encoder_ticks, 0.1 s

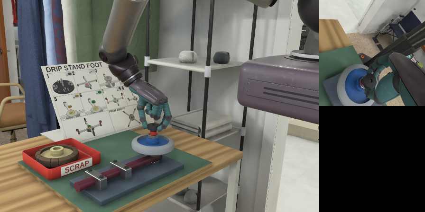R joints -43 74 -43 81 29 75 141, 474 59 146, 1 -1 -100, -83 -56 0, 27, tips 11 25 124, 24 67 125, 5 67 126, -10 43 56, -22 42 51. Torso joints 886. Camera -184 664 447, 70 -66 -26, -68 -73 3
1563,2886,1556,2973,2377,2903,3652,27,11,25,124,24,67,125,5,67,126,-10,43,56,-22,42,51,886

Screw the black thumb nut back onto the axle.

1630,2893,1563,2936,2468,2985,3792,12,20,46,118,22,56,122,5,56,122,-10,43,56,-21,42,51,886
